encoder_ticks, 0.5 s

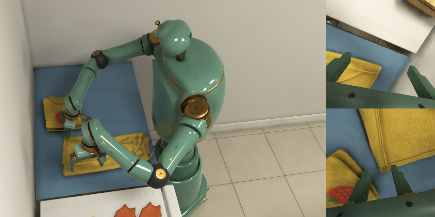R joints 75 16 -82 76 92 -103 111, 555 -78 55, 15 -5 -99, 33 94 0, 40. L joints 80 44 -56 99 125 -138 14, 531 264 241, 14 2 -99, 99 10 14, 110. Torso joints 320. Base. Camera 666 1210 1620, -28 -62 -73, -94 31 10
2906,2231,1121,2918,3095,877,3315,40,2955,2550,1412,3171,3472,473,2212,110,320,0,0,2048

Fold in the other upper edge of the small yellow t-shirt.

2873,2217,1125,2858,3062,928,3254,40,2956,2550,1412,3171,3473,473,2213,110,320,0,0,2048
